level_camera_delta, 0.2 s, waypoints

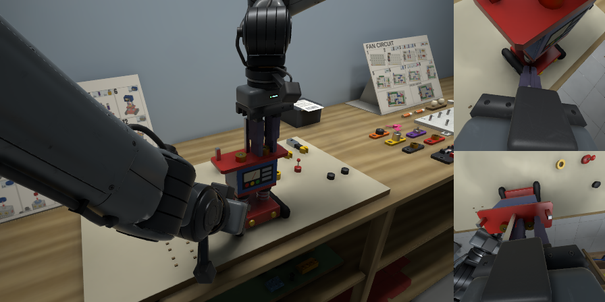R 62 249 477, 0 100 0, 88 0 47, 22. L 0 363 414, 30 66 69, 92 0 -40, 3. Base. Camera 430, -2 47 88, 100 4 0

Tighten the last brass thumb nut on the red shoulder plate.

R499500499500465500514 L499505498499500501504 B500500500
